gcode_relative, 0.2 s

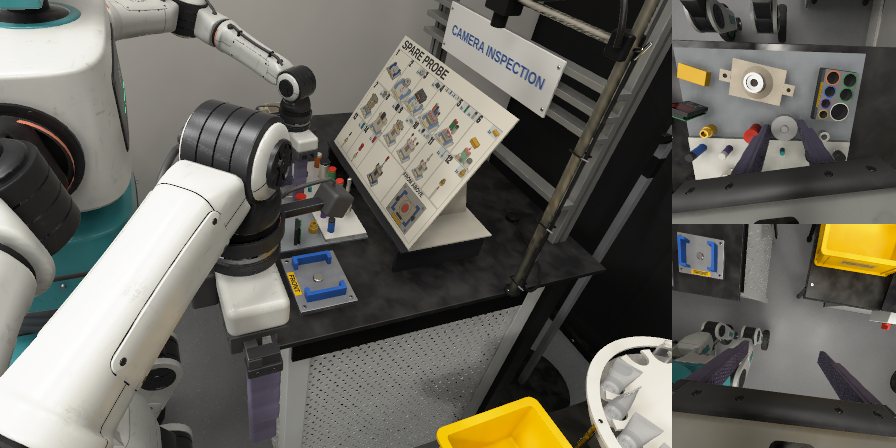R 230 -349 224, 0 0 -100, 0 -100 0, 128. L 457 219 21, 0 0 -100, -16 99 0, 52. Base. Camera 179 -633 653, 33 70 -63, 93 -35 9

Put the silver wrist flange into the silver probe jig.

T2 G91 G1 X0.1 Y-0.2 Z-0.4 A0.0 B0.0 C0.0 S34.8
